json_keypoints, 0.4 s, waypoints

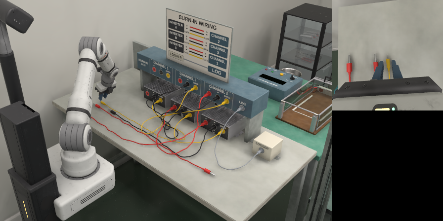R 540 453 49, 0 43 -90, 100 -2 -1, 22. Camera -623 -1156 1173, 61 59 -53, 69 -73 -1
{"arm": {"points": [539.8, 402.3, 158.0, 519.2, 453.9, 49.5, 561.4, 453.0, 49.3]}}

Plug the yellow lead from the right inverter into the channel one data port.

{"arm": {"points": [540.1, 402.3, 122.7, 519.7, 454.0, 14.3, 561.9, 453.1, 14.1]}}
